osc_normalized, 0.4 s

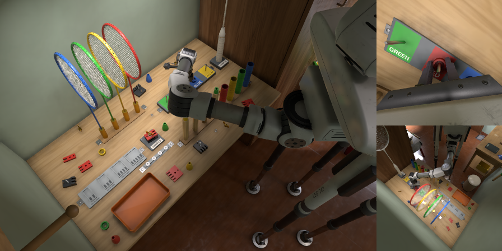R 610 -427 36, 17 0 -98, 1 -100 0, 30. Base. Camera 574 430 1092, 0 -52 -85, -100 0 0

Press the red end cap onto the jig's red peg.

[0.003, -0.006, -0.001, 0.000, 0.000, 0.000, 0.18, 0.000, 0.000, 0.000]
